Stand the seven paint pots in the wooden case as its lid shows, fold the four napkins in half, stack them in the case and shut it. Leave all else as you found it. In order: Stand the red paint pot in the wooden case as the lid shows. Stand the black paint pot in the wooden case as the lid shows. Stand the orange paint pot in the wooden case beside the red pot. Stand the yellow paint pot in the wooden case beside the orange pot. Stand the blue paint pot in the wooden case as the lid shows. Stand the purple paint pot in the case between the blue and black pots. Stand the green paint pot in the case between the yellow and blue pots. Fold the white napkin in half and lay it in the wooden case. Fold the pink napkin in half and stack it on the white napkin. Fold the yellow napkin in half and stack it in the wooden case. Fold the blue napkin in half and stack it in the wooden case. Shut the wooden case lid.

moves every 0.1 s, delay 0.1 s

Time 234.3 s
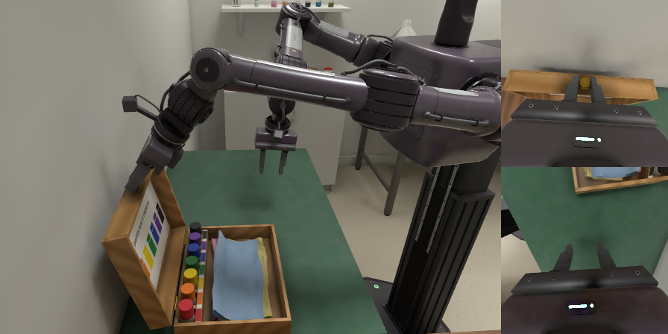C530 R519630473491600499400491496046e537536542 L443596404439579497494500600021e560546393

hold
L503499500500500500493
L503499500500500500504
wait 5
L506498500
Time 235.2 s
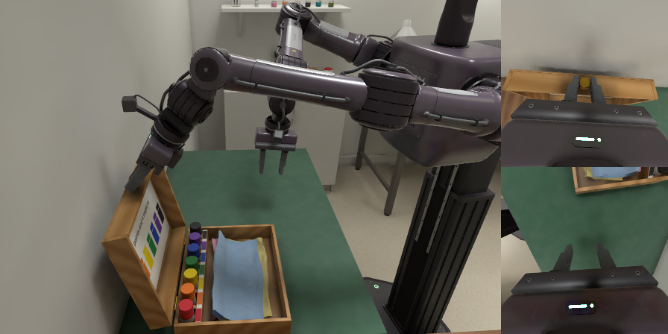C530 R519630473491600499400491496046e537536542 L443596404439579497494500600021e560546393

L510497500
L515496500500500501500e505496484
L519496501e508495480
L523495501500500501500e510497478
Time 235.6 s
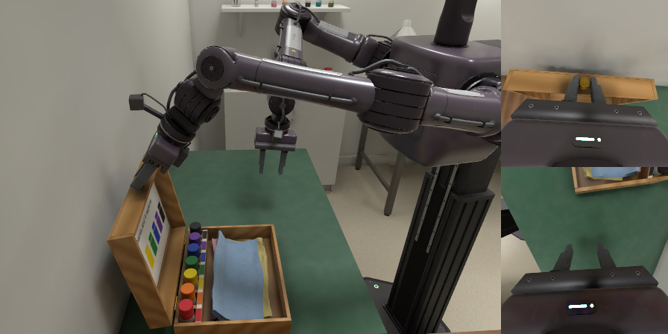C530 R519630473491600499400491496046e537536542 L447595404438578496494500600021e562545388

L525496501500500501500e512498477
L527497501500500501500
L529497501500500501500
L530499501
